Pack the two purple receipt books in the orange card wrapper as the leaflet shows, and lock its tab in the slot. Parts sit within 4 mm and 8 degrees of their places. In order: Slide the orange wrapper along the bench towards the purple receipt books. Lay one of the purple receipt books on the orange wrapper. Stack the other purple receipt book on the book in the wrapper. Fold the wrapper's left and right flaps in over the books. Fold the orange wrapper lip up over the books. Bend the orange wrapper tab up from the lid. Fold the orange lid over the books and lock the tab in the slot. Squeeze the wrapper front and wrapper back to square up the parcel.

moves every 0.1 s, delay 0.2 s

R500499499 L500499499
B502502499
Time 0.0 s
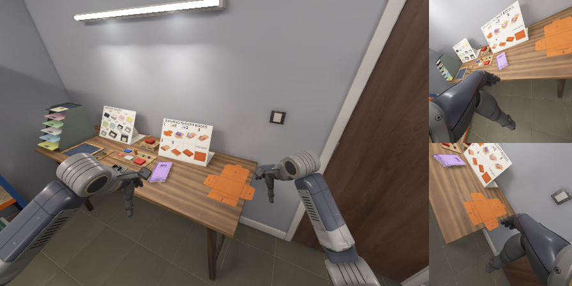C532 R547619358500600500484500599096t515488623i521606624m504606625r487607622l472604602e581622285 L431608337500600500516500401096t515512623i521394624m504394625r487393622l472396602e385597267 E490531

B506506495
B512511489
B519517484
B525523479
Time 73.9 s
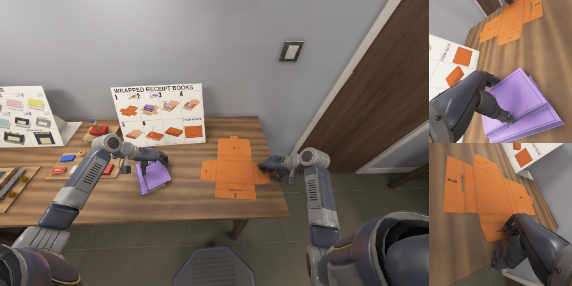C551 R560664334506600494426509566028t516517606i516577607m506543574r490540566l479538560e571632250 L429657341491600495414490450087t515502626i521399626m504400626r487396622l472403606e392612259 E496550

L499496498501500499500t500501500i500499500m500499500r500498499l500499500
L499489499502500497500t500509497i500495498m500494499r500496498l500493497
L501482500502500495500t500514495i500491496m500490498r500495498l500491495
L506478508501500493500t500512496
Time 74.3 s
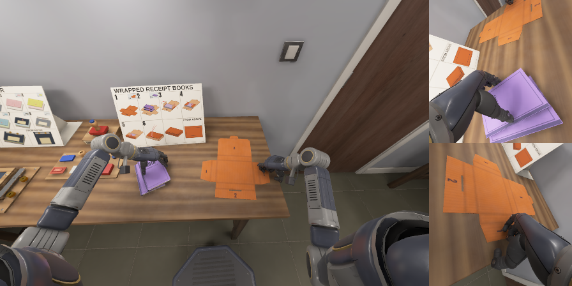C551 R560664334506600494426509566028t516517606i516577607m506543574r490540566l479538560e571632250 L428656341492600496414491450086t515501626i521400626m504400626r487394622l472403606e392612258 E496550

L510479514499500492500l500496498
L508487511498500495500t500503499
Ri500499500 L503495504i501495498
Ri500500501 Ll500498498
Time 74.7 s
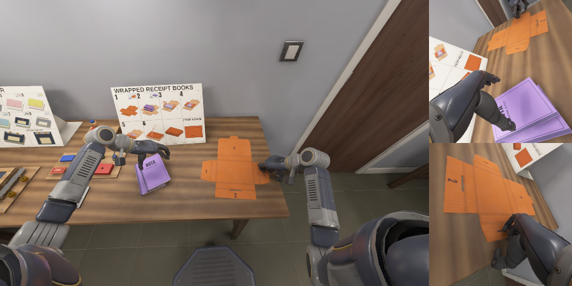C551 R560664334507600494426509566028t516517606i516577607m506543574r490540566l479538560e571632250 L431647345502600496413500450096t515514622i521395624m504391624r487390620l472396602e392610261 E496550

Ri500501500 L500499498
Li500496498l500499499
Li499497498m500507501r500502500
Lt500499501i497498499m500533496r500521501l500508504
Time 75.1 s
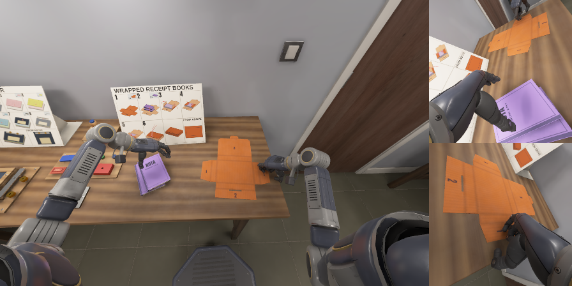C551 R560664334507600494426509566028t516517606i516577608m506543574r490540566l479538560e571632250 L432647345503600495413500450096t515515621i521394624m504391624r487390620l472393600e392609263 E496550

Ri500499500 Lt500498501i495499499m501556477r501553489l503535507
Lt500497501i495500499m502553458r503565459l506563488
Lt500498501m502532457r503545449l506557462
Lr502518462l502533455
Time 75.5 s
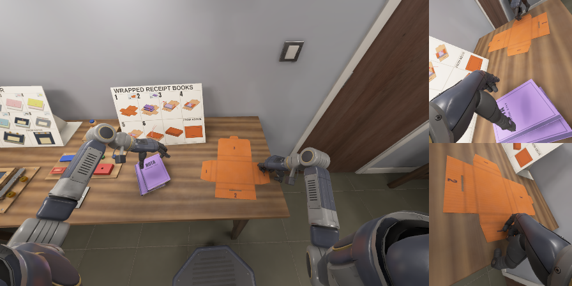C551 R560664334507600494426509566028t516517606i516577607m506543574r490540566l479538560e571632250 L432647345503600495413500450083t515514622i517395624m505436612r487428617l474415607e392609263 E496550

hold
Lm500501496r500501493
R500497499t499496503i499505503 Lt500496501i500503500r500500495l501499496
R500486500t500492511i499512516 L498499501t500488501i500511500r500499496
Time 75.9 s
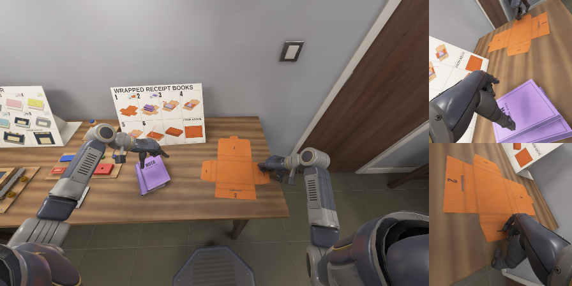C551 R560664334507600494426509566028t516517606i516576607m506543574r490540566l479538560e571632250 L432647345503600495413500450070t515513623i515399625m506456576r490460571l478461562e392609263 E496550

R498475502t499486516i499514517 L496500503t500487501
R493476502t499488514i500509512 L495500504499500499500t500488499
R486482500501500501500t500493507i500505503 L495500504t500494499
R474486499502500502500t502497502i500502501 L496501503t500495497i500502497
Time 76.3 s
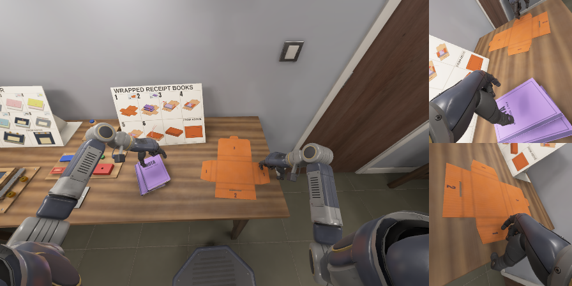C551 R560657335507600494426509566046t515506620i515590623m506543574r490540566l479538560e573631251 L431647346503600495413500450052t515501624i515410626m506456574r490460566l479461559e392609264 E496550

R464487497503500503500t500499501 L496501503t500495501i500504500m500500499e498495505
R455487497504500503500 L495501503499500500500t500500501i500501498m500501500
R450488497504500503500t499499500 L495501503t500500499m500501500
R448491497504500503500t500499500 L496501503499500499500t500498500i500503499m500500499
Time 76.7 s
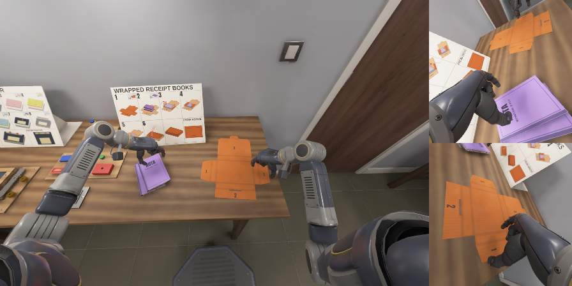C551 R547651335504600498425504567052t516501624i515593625m506543574r490540566l479538560e571631252 L429647348504600494413500450044t515494623i515413624m506456574r490460566l479460559e391607265 E496550

R449494496505499503500e490503499 L496502503t500501499i500500499m500499500
R452496495505499503500 L497503503t500501499
R457497495504500504500 L496503503t501501498i500498499m500500501
R459497495504500504500 L496502503499499500500t500500499
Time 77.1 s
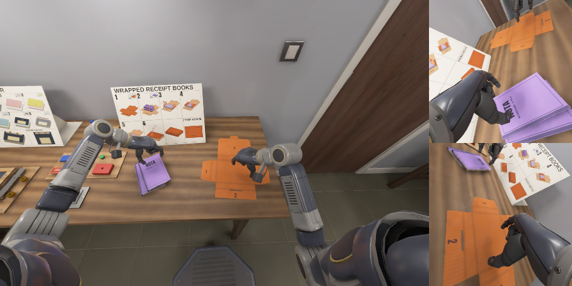C551 R525648334500600504425497566053t515500625i515593625m506543574r490540566l479538560e566633252 L427649350505600492413500450044t515494623i515414623m506456574r490460566l479460559e392606267 E496550

R460498495504500503500 L496501504499499499500t498500499
R460498495504500503500 L496501504
R460498495504500503500 L496501503
R460498495504499503500 L496501503499500500500
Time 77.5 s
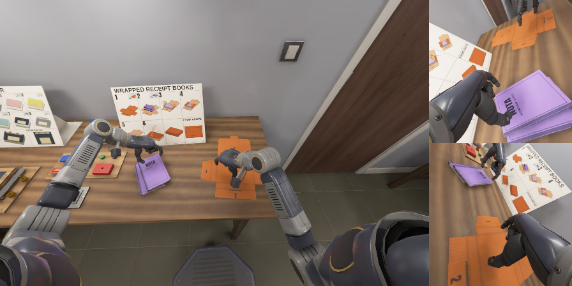C551 R506647333495599509425490566053t515500625i515593625m506543574r490540566l479538560e562634252 L425650352506599491414500449045t515494621i515412622m506456575r490460566l479460559e392605269 E496550

R460498494504499503500 L496501503
R460498494504500503500e501497517 L496501504499500500500
R460497494504500503500 L497501504499500499500
R461498495504500504500 L497500503t501500500
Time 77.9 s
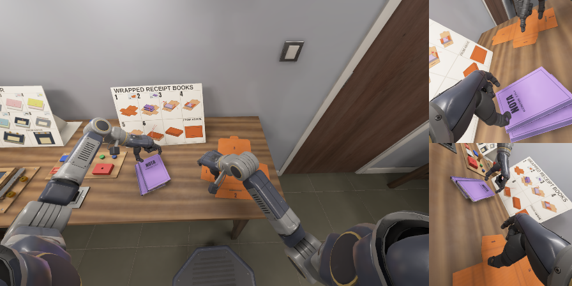C551 R488646331491599515425484564053t515500625i515593625m506543574r490540566l479538560e561633257 L423651353506599490414500449045t514494621i515412622m506456575r490460566l479460559e392604271 E496550

R462498495504499504500 L496500503
R463498495504499503500 L496501503500500500500
R465498495504500503500 L496501503499500500500t499500500
R466498495503500503500 L496501503
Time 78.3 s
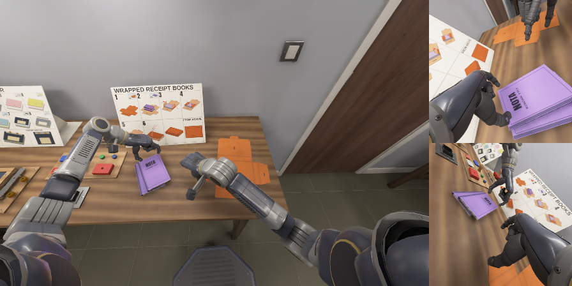C551 R471645329487597520426477563053t515500625i515593625m506543574r490540566l479538560e560632265 L421651355507599489414500449045t515494621i515412622m506456575r490460566l479461559e393603273 E496550

R467498495503499503500 L497501504499500500500
R469498495503499503500 L497501504
R471500495503500502500 L496500503500500499500
R472502495503500502500e485493515 L496500503500500499500
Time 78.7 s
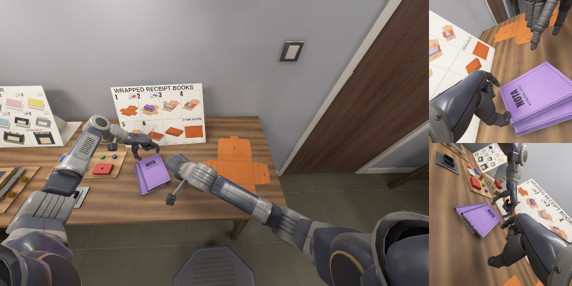C551 R455645328483595525426471561053t515500625i515593625m506543574r490540566l479538560e554629274 L419652357507599487414500449045t514494621i515412622m506456575r490460566l479461559e394601276 E496550

R472503496503500503500 L497501503499500500500
R474505496503500503500 L497501503499500500500
R475505496503499502500 L497500503
R476506496503499502500 L497500503499499500500
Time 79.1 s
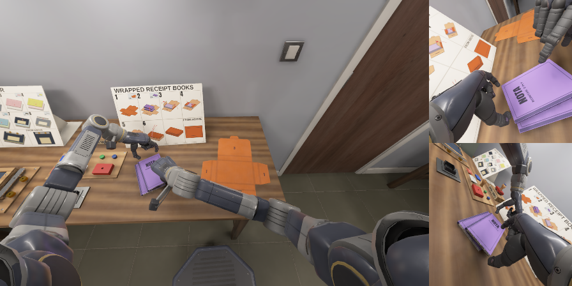C551 R442646327480594528427467560053t515500625i515593625m506543574r490540566l479538560e547627280 L417653359508599486414500449045t514494621i515412622m506456575r490460566l479460559e395600279 E496550

R478506496502500502500 L497501503
R487503497 L498500502500500499500
R496500498 L500499500
hold
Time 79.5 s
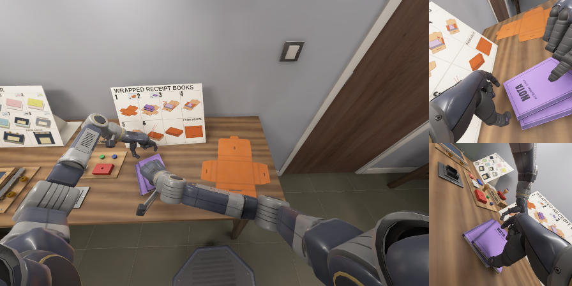C551 R432649325478593531428463558053t515500625i515593625m506543574r490540566l479538560e540625282 L415654360509599485414500449045t514494621i515412622m506456575r490460566l479460559e396598281 E496550

L501499498500500501500
L501499499
L501499499
hold
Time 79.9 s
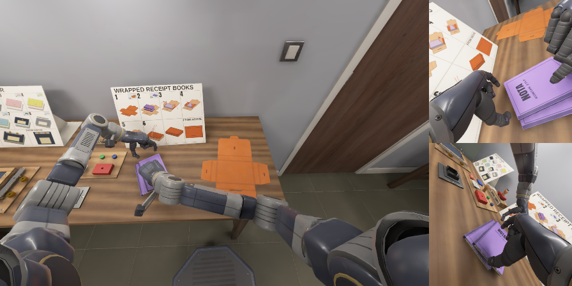C551 R432649325478592531428463558053t515500625i515593625m506543574r490540566l479538560e539624283 L415653360509599485414500449045t514494621i515412622m506456575r490460566l479460559e396598282 E496550

R502499500
hold
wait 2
R501505500 L501505500
R501510500 L501510500
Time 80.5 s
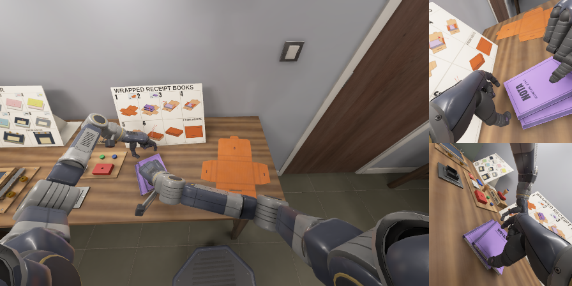C551 R432649325478592531428463558053t515500625i515593625m506543574r490540566l479538560e539624283 L415653361509599485414500449045t514494621i515412622m506456575r490460566l479460559e396598282 E496550

R500511500 L501511499
R500510501 L501509498
R500506501 L503506497
R499503502 L504503496
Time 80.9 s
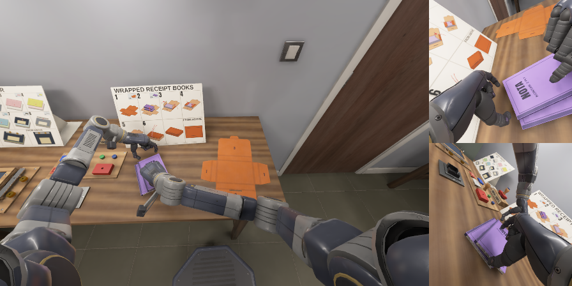C551 R432652326478592531428463558053t515500625i515593625m506543574r490540566l479538560e540625282 L415657361509598485414500449045t514494621i515412622m506456575r490460566l479461559e397598283 E496550

R499501503 L503500495
R499499503 L503499495
R499499503 L503499495
R499500503 L502499496
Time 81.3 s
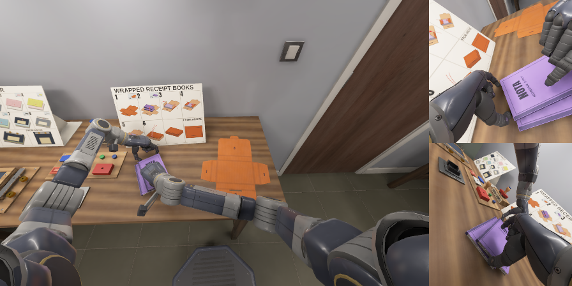C551 R431654327478592531428463558054t515500625i515593625m506543574r490540566l479538560e539625282 L416659360509599485414500449045t514494621i515412622m506456575r490460566l479461559e397600281 E496550

Rt499503500 Lt501500500
L502500498
Rt498506500 Lt502499500
Lt502500500
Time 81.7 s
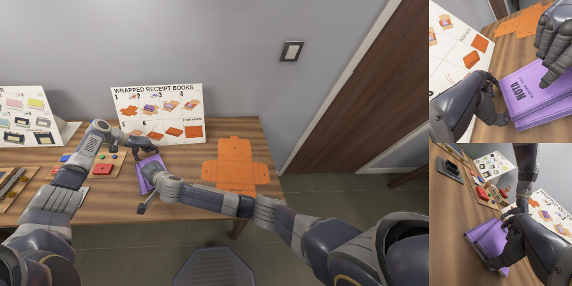C551 R430654328478593531428464559057t516497624i515593625m506543574r490540566l479538560e538624283 L416659359509599486414500449045t513494621i514412622m506456575r490460566l479460559e397601280 E496550

Rt498507501 L502499498
R500499502t498507501 L502499497
R500498502t498508501 L503498497t502500500i501500501
R500495502t498509501 L503495497t502500500
R500491501t498510501 L502491497i502501501e496495500
R501486501t497511501 L502488497i502501500
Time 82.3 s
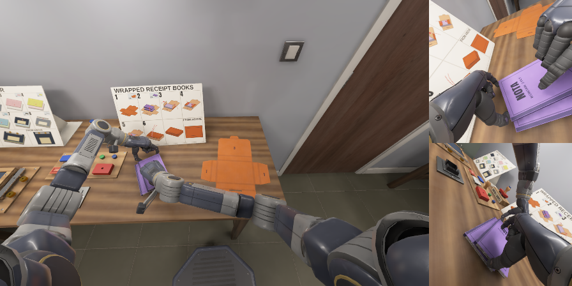C551 R430654328478593530428464559057t516496624i515593625m506543574r490540566l479538560e538624283 L417659358509599486414500449044t512494621i514411622m506456575r490460566l479461559e397601280 E496550

R501485501t497512501 L502487497t503499499
R501490501t497513501 L503491497i502501500
Rt497513501 Lt502498499
Rt496514501 Lt501498500
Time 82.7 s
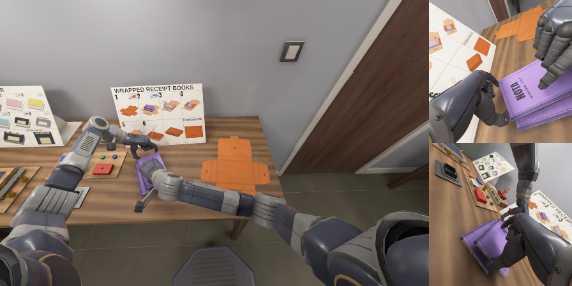C551 R430650328478593531428464559057t516497624i515593625m506543574r490540566l479538560e538623284 L417654358509599486414500448044t512493620i514411622m506456575r490460566l479461559e395600279 E496550

Lt501498500i502502500
Rt496514501 L502498497t500498500
Rt496514501 Lt500498500
Lt501498500i503504500
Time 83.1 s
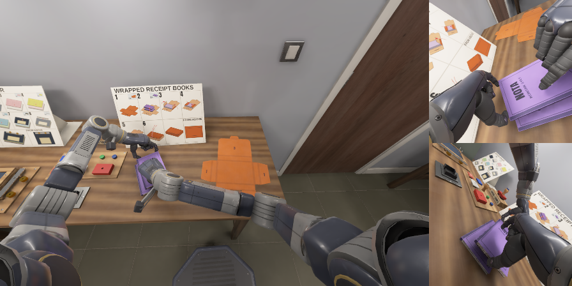C551 R430649328478593530428464559055t516498624i515593625m506543574r490540566l479538560e538623284 L417654358509599486414500448043t510491620i514410622m506456575r490460566l479460559e395600279 E496550

hold
Rt495513500
R505497503e505499504 L506499496
R511496504501499501500 L510497496500499500500i503504501
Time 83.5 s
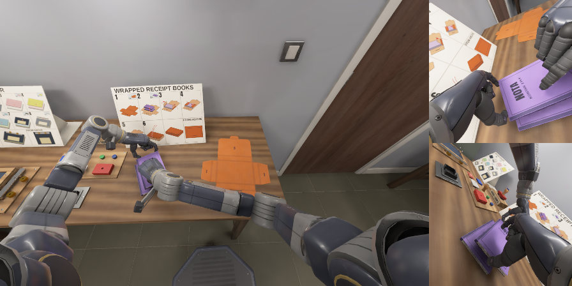C551 R430649328478593530428464559053t516500624i515593625m506543574r490540566l479538560e538623284 L416654359509599486415500448041t509489620i514411622m506456575r490460566l479460559e395600279 E496550

R518495506t494512500 L514497495500497500500i503505501
R523495505500498501500 L518497494499495500500t501500500
R530496506500498501500 L523498493499494500500
R535496507500498501500 L527498493499493499500t501501500
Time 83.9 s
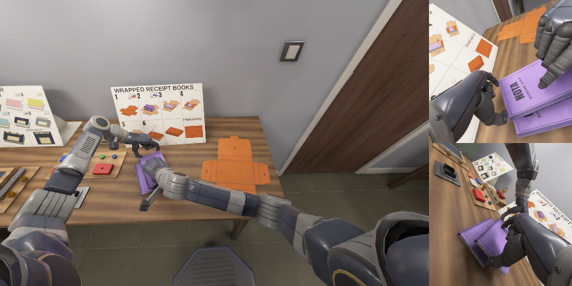C551 R435648328477593530427463558053t516500624i515593625m506543574r490540566l479538560e542624283 L420653358509599487417500444040t509489620i514411622m506456575r490460566l479460559e394601277 E496550

R539497507500497502500t494513501 L530499492499492499500
R541497508500497502500e530506482 L532499492500491500500i504505500e502510489
R541498508499497502500 L533499492500491500500
R541498508499497501500 L533499491500491500500t503502501i504505500
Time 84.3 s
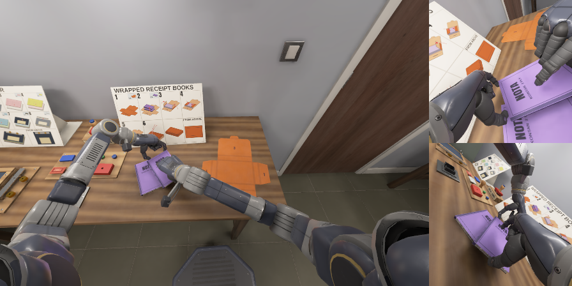C551 R450648330474593527426463557054t515500624i515593625m506543574r490540566l479538560e553628276 L430652357511599487425500434041t510490620i514411622m506456575r490460566l479460559e395606272 E496550

R541499508499497501500 L533500491499492499500t504503501
R540498508499497502500 L534500491499492499500
R540498508499497502500t497515500 L535500491500491500500t502502501
R540498507499497502500t498515500e524496490 L535500490500491500500e507508497
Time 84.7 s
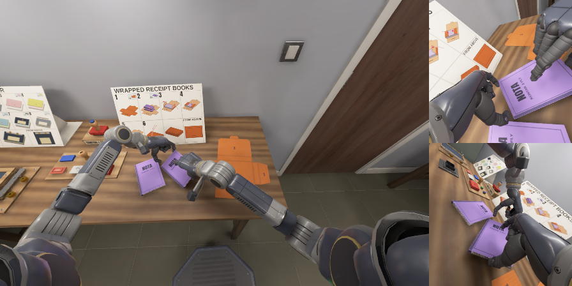C551 R467648333472593524425463555054t513499624i515593625m506543574r490540566l479538560e563631267 L442652355513599489436500423043t513492621i515412622m506456575r490460566l479460559e396610268 E496550

R539498507499497501500e526494494 L535500490499492499500t501501500
R539499507499497501500t499515500e527492496 L536500490499492499500t500501500
R538499507499497502500 L536501490500492500500
R538499508499497502500t500515501 L536500490500491500500
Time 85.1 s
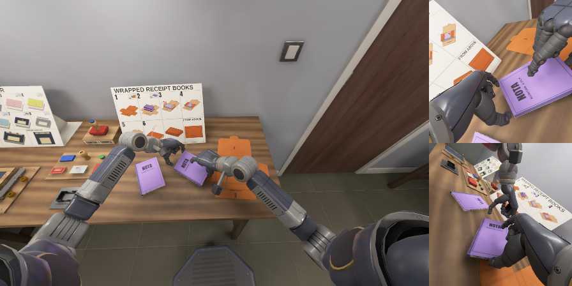C551 R484648336470593520423463553054t513500624i515593625m506543574r490540566l479538560e572630261 L455652352515599491449500414044t515494621i515412622m506456575r490460566l479460559e399614266 E496550

R537499507499497502500 L537500490500491499500i504504501
R537499507499497502500t501514501 L537500490500492499500
R536499507498497501500 L537501490500492500500
R535499507498497501500t502514501 L538501489500492500500
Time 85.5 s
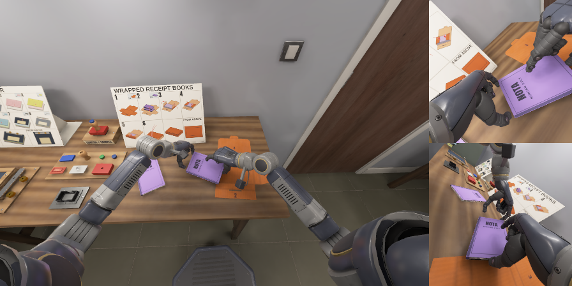C551 R500648339467593517422463551053t513501624i515593625m506543574r490540566l479538560e583625258 L469652350516599494463501407045t514495621i515412622m506456575r490460566l479460559e405618266 E496550

R534500507499497502500 L538501489500491499500
R534500508499497502500t502513501 L538501489500491499500t499500500e518503511
R532501507498497502500t502514501 L536502489500492500500t501500500i503504500
R530502506t503514501 L535503490500493500500
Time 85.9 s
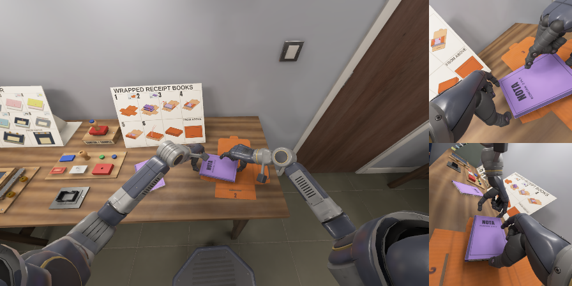C551 R516648342465593514421463549053t513500624i515593625m506543574r490540566l479538560e589622256 L483653347517599497478501402045t514495621i516412622m506456575r490460566l479461559e413622268 E496550

R525504505499498502500e507494503 L531505491500494499500
R520505504 L526506492500495499500
R514505503499498501500t503513500 L520507493500497499500
R508506502 L515507494500498500500i502503500
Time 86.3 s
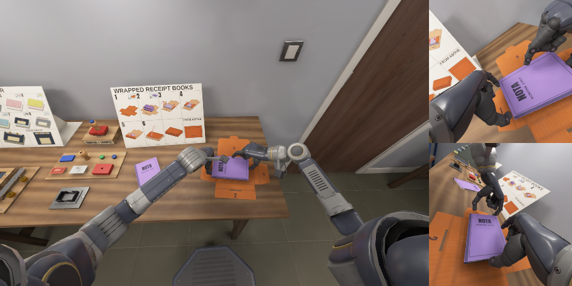C551 R529650345463592510420463547053t514501624i515593625m506543574r490540566l479538560e593619256 L495655344517599499490501400045t515495621i516413622m506456575r490460566l479461559e420623272 E496550

R502504501t504513500 L510505496
R498501499 L506502496500501499500
L504500497
Rt503512501 Li503503501
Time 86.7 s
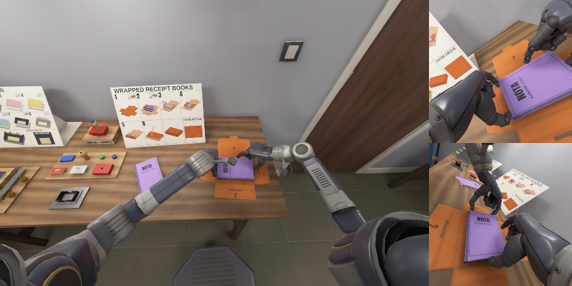C551 R534653346463593509419463547052t515502624i515593625m506543574r490540566l479538560e594618257 L499657343517599500495500400045t515495621i515413622m506456575r490460566l479461559e424624274 E496550

Rt503511501
R496500497 L503500497t499499500i503503501
R496501495 L503501496500503500500
R496503494500501501500 L502504496
R497505496t502511501 L502506497
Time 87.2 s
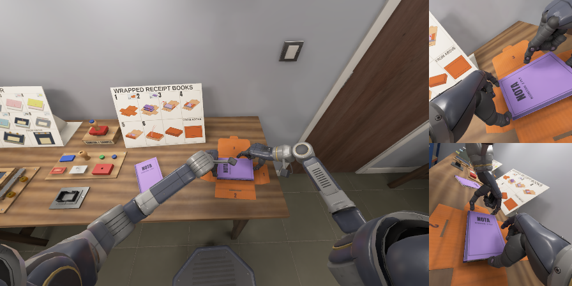C551 R534653345463593509419463547052t515501624i515593625m506543574r490540566l479538560e594618257 L499657343517599500495500400045t515495621i515412622m506456575r490460566l479461559e424624274 E496550

R497506497 L502507497t503501500
R497505498t502510501 L501509497t503500500i502503500
R497504499 L501510498t503501500
R496503499 L502510498t502501500i501501499
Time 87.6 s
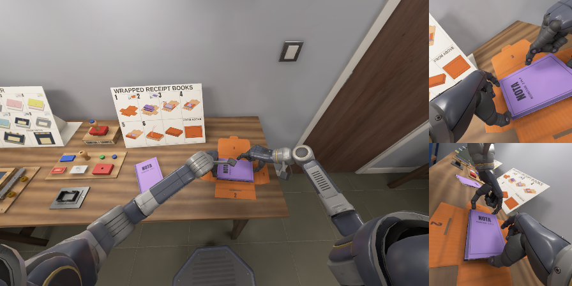C551 R534655345463592509420463547052t515502624i515593625m506543574r490540566l479538560e593620256 L499658343517599499494500400044t515494621i516413623m506456575r490460566l479461559e424624274 E496550

R496501499t503508501 L502510497
Lt501501501i500500499
Rt503507501 Lt498501501i499500500
Lt500501501
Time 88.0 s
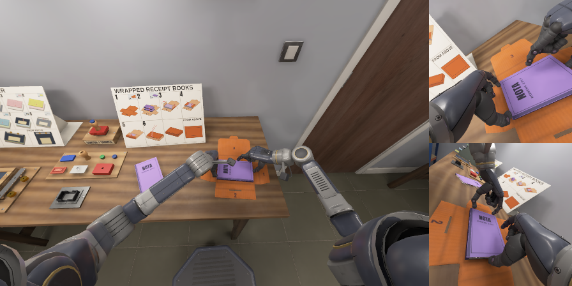C551 R535656345463593509420463547051t514503625i515593625m506543574r490540566l479538560e592620256 L499659344517598498493499400043t516493620i517413622m506456575r490460566l479461559e424624274 E496550

Rt503506500
R498500499t504505500 L501507498t500501500i500499501
R500499499 L500504498t499500500
R501498499 L499501498
R502496498t503503500 L499497498t497499500
R501487498t502502500 L496490498
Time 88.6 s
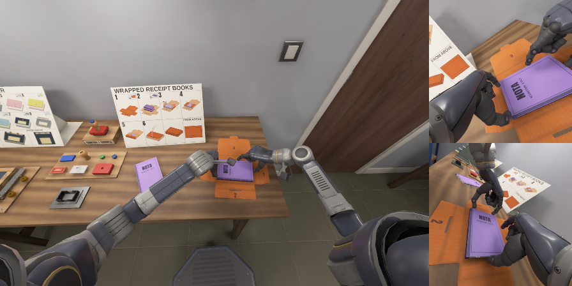C551 R535656345463593509420463547050t516504625i515593625m506543574r490540566l479538560e592620256 L499659343517598497492499400043t515493620i515413622m506456575r490460566l479461559e424624274 E496550

R500479498t501500500 L494482499t499500500e495495504
R500483498t498496500 L495485500t501501500e495495505
Rt497495500
R499499499t497495500 L499499499
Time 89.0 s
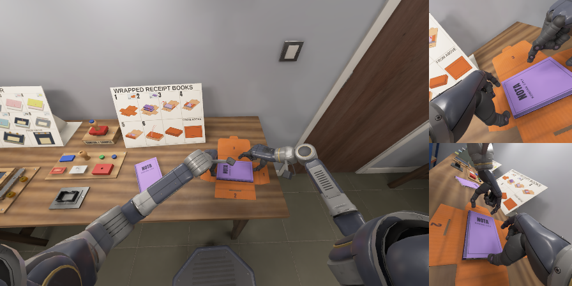C551 R536651344462592509420463547048t518506625i515593625m506543574r490540566l479538560e594619255 L498655342517599499493500400043t512492620i515412623m506456575r490460566l479460559e423623273 E496550

hold
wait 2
Lt501500500
R498499499 L499500499t500500501
hold
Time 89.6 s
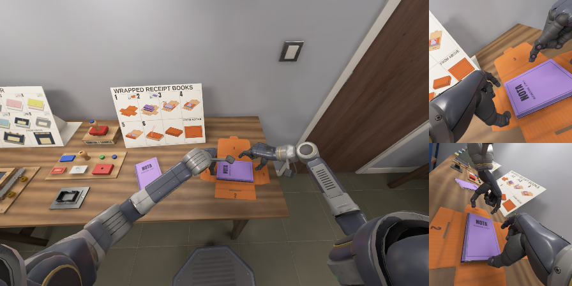C551 R536649344462592509420463547053t515500625i515593625m506543574r490540566l479538560e594619255 L498653343517599499493500400044t514493620i515412623m506456575r490460566l479461559e423623274 E496550

hold
Lt500501500
hold
R492498497t500493500i500508500e501499501 L494500500500502500500t501497496i500506490
R472495495501502500500t500488498i500512498e498502501 L481502502500506500500t502490488i501511485
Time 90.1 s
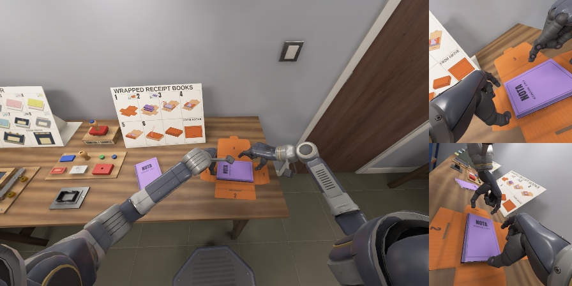C551 R535649344462592509420463547053t515500625i515593625m506543574r490540566l479538560e594619255 L498653343517599499492500400044t514494621i515412623m506456575r490460566l479460559e423623274 E496550

R456492493501503499500 L469503504500510499500t502490492i500505497
R450491491501504499500 L463501505500512499500t500501498i499497501
R450492490502504499500 L463500505500513500500t500498494i500502496e476494489
R451494491502504500500 L464500506500513500500i500502493e476491493
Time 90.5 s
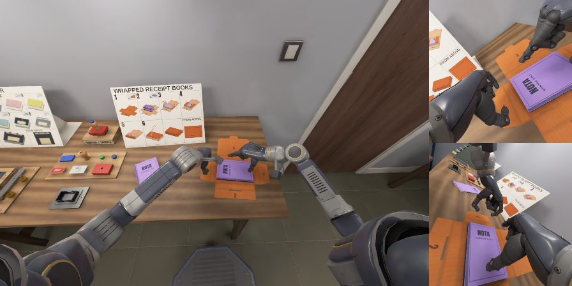C551 R522647342463592511421463549068t515489623i515601625m506543574r490540566l479538560e593619256 L488654344517598497482500402031t516485612i516420614m506456575r490460566l479460559e418623270 E496550

R452495492501504500500 L463500506500513500500i501503494e477490494
R452497492501504500500 L463500506500512500500t500501500i500500499e478490495
R452498491502504499500 L463499506500512500500t500497500i501504498m500500498r500500499l500500499
R452499490502504499500 L463499506500513500500t500499500i500499500m500500499r500500501l500501500
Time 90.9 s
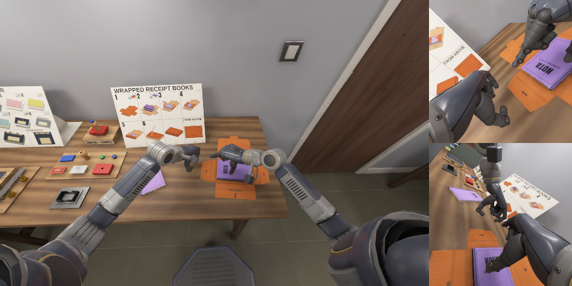C551 R501645339465593515424463553069t515488623i515601625m506543574r490540566l479538560e588623259 L473655347516598494463500407029t516484607i516422608m506456575r490460566l479461559e408621266 E496550

R452499490501504500500 L462499506500514500500t500496498i500502499m500500499r500500499
R453500489501504500500 L462500506500514500500t501500499i500499500m500500501r500500501l500500501
R454500489502505499500 L463500506500513500500t500501500
R454500490502505499500 L464499506501513500500
